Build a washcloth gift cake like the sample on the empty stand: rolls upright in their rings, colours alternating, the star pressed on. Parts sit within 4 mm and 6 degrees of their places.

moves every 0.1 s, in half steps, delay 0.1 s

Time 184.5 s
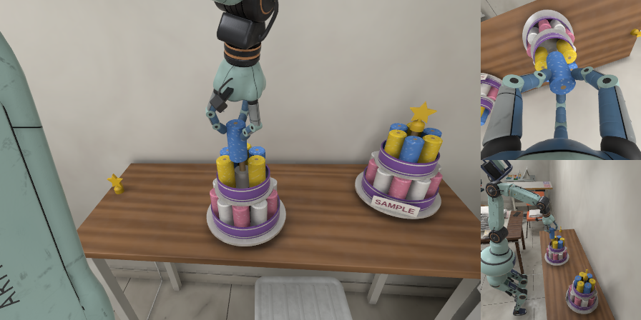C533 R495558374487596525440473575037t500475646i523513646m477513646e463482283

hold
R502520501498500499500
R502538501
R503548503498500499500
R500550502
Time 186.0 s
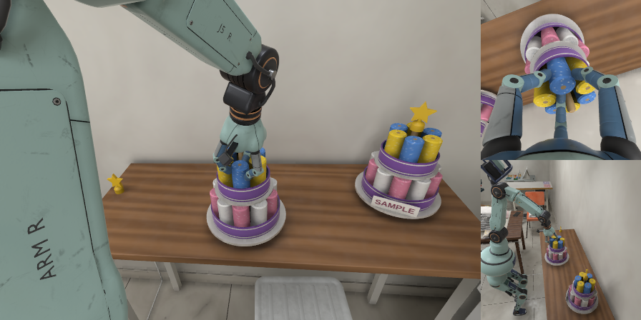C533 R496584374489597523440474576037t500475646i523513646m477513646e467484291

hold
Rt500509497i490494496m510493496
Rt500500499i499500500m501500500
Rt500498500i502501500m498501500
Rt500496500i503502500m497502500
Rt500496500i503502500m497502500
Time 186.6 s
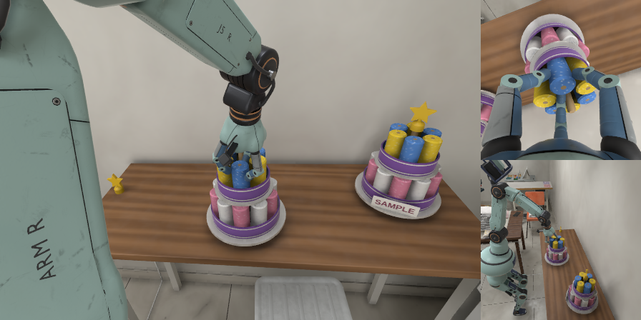C533 R496584374489597523440475576041t500473646i525515646m475515647e467484291

hold
Ri501500500
hold
R500490500
R500470500
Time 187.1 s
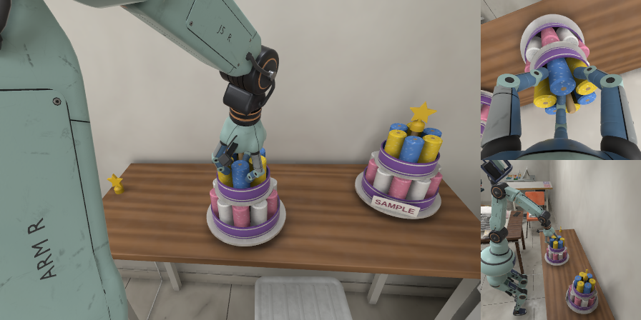C533 R496584374489597523440475576047t500469646i527516646m472516647e467484291

R500454500
R500448500t500499500
R495448503
R485452508498498500500t500499500
R462468520496496499500
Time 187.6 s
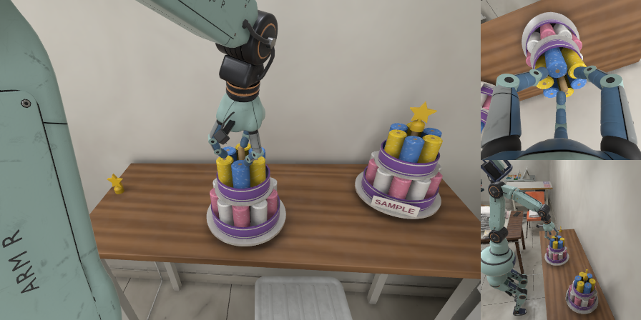C533 R495572374489597523440475576048t500468646i527516646m472516647e465483287

R428494535495494497500i501500500
R406516545495494495500
R400526546495494495500
R402532545495494497500
R402536544495494497500
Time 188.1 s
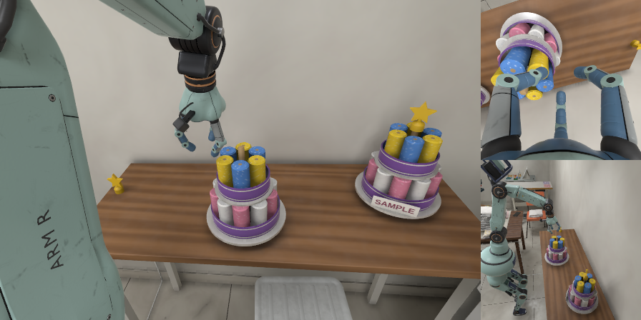C533 R474573384492598518435481574048t500468646i528516646m472516647e465483291

R402536545495494497500
R404538545496496499500
R404538543496496499500
R404538543498494499500
R404538545498494499500t500499500i500501500m499500500
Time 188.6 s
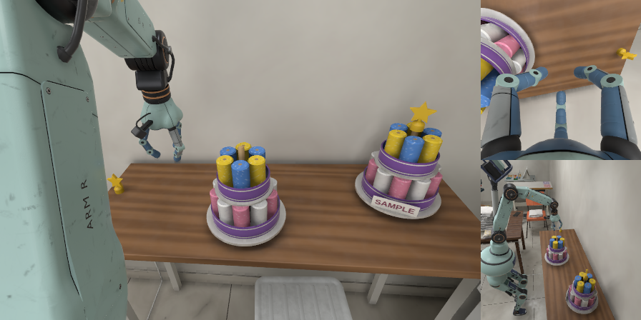C533 R447583396494599512431487571048t500468646i528516646m472516647e461489306

R404538545495494497500
R404538545495494497500
R404538545496494499500
R404538543496496499500
R406538543498496499500
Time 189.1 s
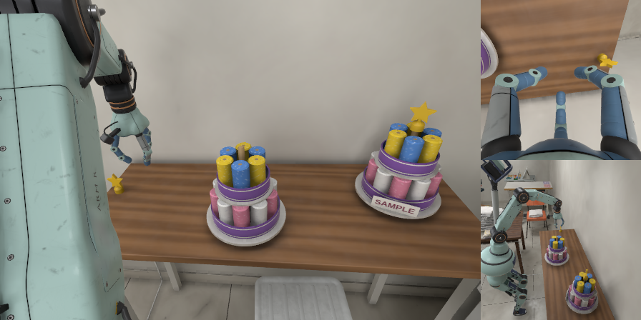C533 R421593408497600507427493568050t500467646i528517646m472516647e450500324

R404538545498494499500
R404538545495494497500
R406540545495494497500
R409542542496496499500
R428542533498496499500
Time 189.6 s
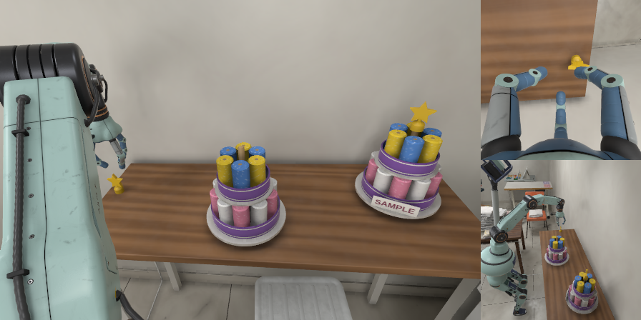C533 R398602419499600502424498565050t500467646i528517646m472516647e434521341

R459544519498496500500
R485534508
R497516503
hold
hold
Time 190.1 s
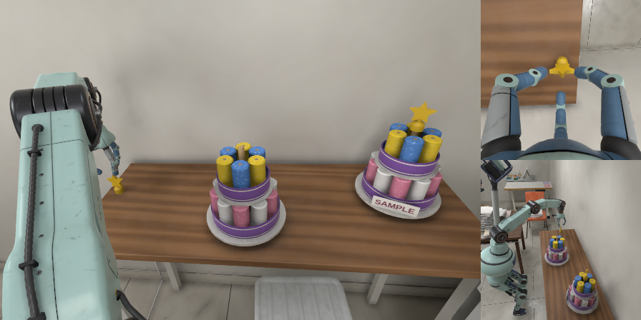C533 R387611423500600500423500563050t500467646i528517646m472516647e427537347

hold
R498514507
R495530512500500498500m501499500
R496542507t500504499i495497499m506497498
R499544502t500500501i500499500m501500500
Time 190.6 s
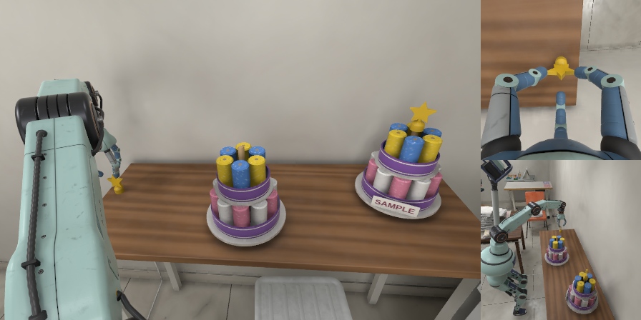C533 R386616425500600500423500563049t500467646i528517646m472516647e426540348

R500544500t500506499i493496498m507496498
R500546500t500499500i501500500m499501500
R500544500t500504499i495497499m505497499
R500542500t500500501i501501501m499501501
R500538500t500504499i496498499m504498499
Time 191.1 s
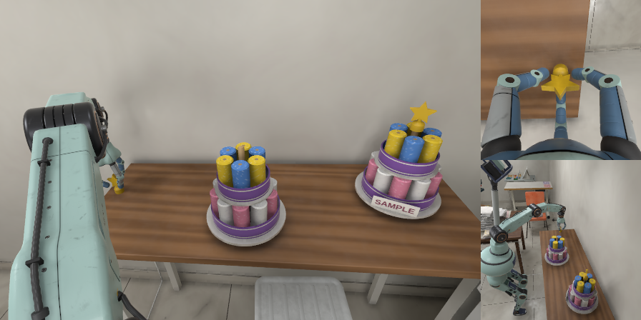C533 R386628425500600500423500563039t500471646i523513645m477513645e425545350

R500530500t500499500i502501501m497502501
R500516500t500499500i502501501
Rt500498501
hold
Rt500504500i496498500m504498500
Rt500505500
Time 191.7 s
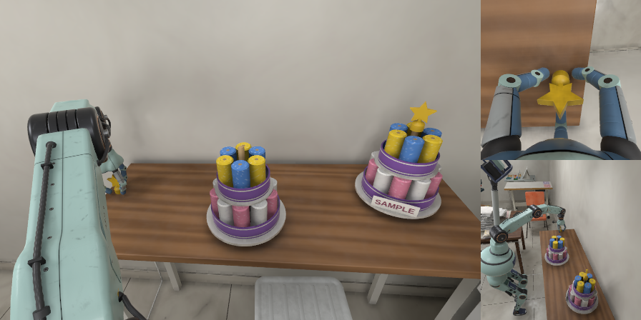C533 R386633425500600500423500563042t500471647i525514646m475515646e425548350

Rt500505500i496498500m504497500
Rt500504500i496498500m504497500
Rt500505500i496498500m504498500
Rt500505500i496497500m504498500
Rt500505500i496497500m504498500
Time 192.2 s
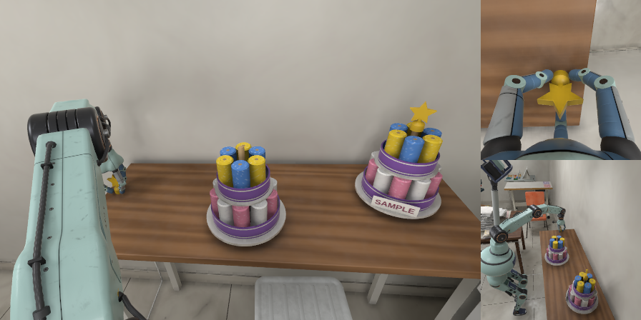C533 R386633425500600500423500563029t500478646i519511647m480511646e425548350

Rt500505498i494496497m506496497
Rt500515493i481489489m519489489
Rt500524485i470483478m530482478
R500496500t500527483i468481475m532481475
R502480500t500526484
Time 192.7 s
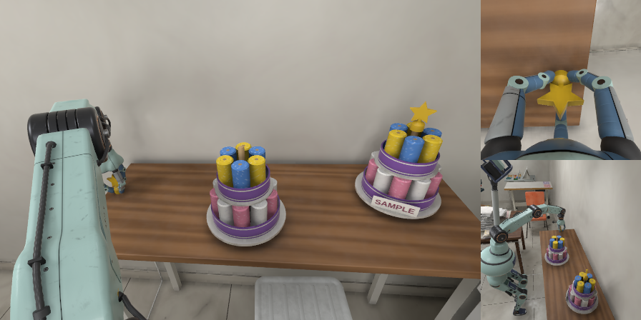C533 R386633425500600500423500563022t500481646i516510646m483510646e425548350

R510460498t500525485
R534444487m531481476
R561438478500498500500
R578436472
R585440468
